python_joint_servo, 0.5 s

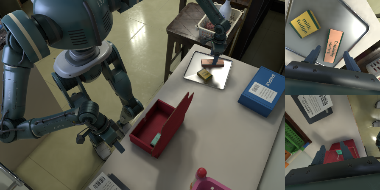R joints 30 41 -43 120 42 -88 -36, 440 -166 896, 35 16 -92, -94 5 -35, 45. L joints 42 81 -78 77 92 -53 40, 337 575 774, 0 0 -100, -71 70 0, 71. Torso joints 434. Base. Camera 796 -312 1734, -46 36 -81, 66 75 -4
right.servo_j([0.527, 0.722, -0.746, 2.091, 0.733, -1.539, -0.634])
right.gripper.move(0.045)
left.servo_j([0.729, 1.412, -1.365, 1.337, 1.600, -0.929, 0.694])
left.gripper.move(0.071)
torso.move(0.434)
base.move(0.000, 0.000, 0.000)

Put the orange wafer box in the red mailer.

left.servo_j([0.765, 1.357, -1.469, 1.269, 1.622, -0.859, 0.679])
left.gripper.move(0.065)
